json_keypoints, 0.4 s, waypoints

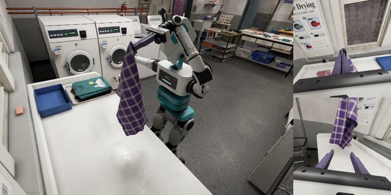R 453 -75 1124, 45 86 -25, 89 -46 -1, 69. L 529 137 1512, 94 1 -35, 1 -100 0, 3. Base. Camera 916 750 1731, -50 -65 -57, -81 58 6
{"right": {"points": [399.4, -178.0, 1154.3, 413.3, -54.4, 1124.0, 492.4, -95.6, 1123.5]}, "left": {"points": [416.9, 135.4, 1554.1, 529.5, 125.3, 1512.4, 529.3, 147.9, 1512.4]}, "base": [0.0, 0.0, 0.000]}

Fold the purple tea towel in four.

{"right": {"points": [399.4, -178.0, 1153.9, 413.3, -54.5, 1123.6, 492.4, -95.6, 1123.2]}, "left": {"points": [416.8, 135.4, 1554.2, 529.5, 124.6, 1512.5, 529.2, 148.6, 1512.5]}}
